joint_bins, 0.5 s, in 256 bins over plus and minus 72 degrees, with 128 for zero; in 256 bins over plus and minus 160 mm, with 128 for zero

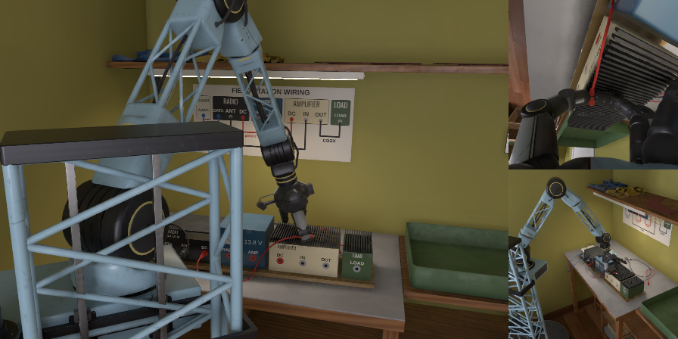R joints 53 32 -4 117 -31 22 -10, 369 -562 128, -6 -30 -95, 95 -30 4, 5, tips 0 -17 159, 30 126 156, 0 11 160, -30 126 155. Torso joints 540. Base. Camera -719 98 636, 88 -40 -24, -41 -91 1

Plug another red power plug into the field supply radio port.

144 114 145 137 142 122 95 0 128 128 128 128 128 128 128 128 128 128 128 128 128 128 128 128
